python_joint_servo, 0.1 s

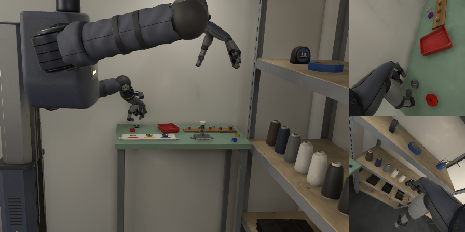R joints 105 17 -80 103 -110 97 -97, 509 14 379, 0 0 -100, 100 0 0, 96, tips 15 -12 123, 21 106 124, 4 106 125, -13 107 122, -28 104 102. L joints -37 20 45 123 16 -72 23, 234 570 33, -12 11 -99, -67 -74 0, 22, tips 16 -21 107, 17 -73 108, 6 -43 74, -10 -40 66, -21 -39 60. Torso joints 787. Base. Camera 300 -1188 511, 6 97 -25, 100 -6 4
right.servo_j([1.833, 0.304, -1.401, 1.806, -1.917, 1.700, -1.692])
right.gripper.move(0.096)
right.move_thumb(0.015, -0.012, 0.123)
right.move_index(0.021, 0.106, 0.124)
right.move_middle(0.004, 0.106, 0.125)
right.move_ring(-0.013, 0.107, 0.122)
right.move_little(-0.028, 0.104, 0.102)
left.servo_j([-0.646, 0.354, 0.788, 2.146, 0.279, -1.263, 0.409])
left.gripper.move(0.022)
left.move_thumb(0.016, -0.021, 0.107)
left.move_index(0.017, -0.073, 0.108)
left.move_middle(0.006, -0.043, 0.074)
left.move_ring(-0.010, -0.040, 0.066)
left.move_little(-0.021, -0.039, 0.060)
torso.move(0.787)
base.move(0.000, 0.000, 0.000)

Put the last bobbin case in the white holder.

right.servo_j([1.833, 0.303, -1.401, 1.805, -1.917, 1.700, -1.693])
left.servo_j([-0.643, 0.348, 0.779, 2.139, 0.268, -1.251, 0.409])
base.move(0.000, 0.000, 0.001)
